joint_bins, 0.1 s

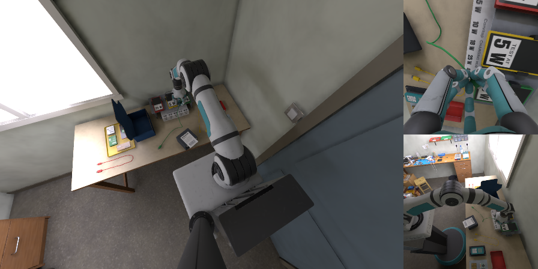R joints 2 66 64 6 54 45, 718 -4 991, -7 8 -99, 64 -76 -10, 15, tips 0 -13 145, 11 -3 144, 12 11 146, -12 11 145, -11 -4 144. Torso joints 897. Base. Camera 2 159 1824, 41 -21 -89, -44 -90 0

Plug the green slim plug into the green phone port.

128 128 128 128 128 128 1 128 128 128 128 128 128 128 128 128 128 128 128 128 128 128 128 128 128 128
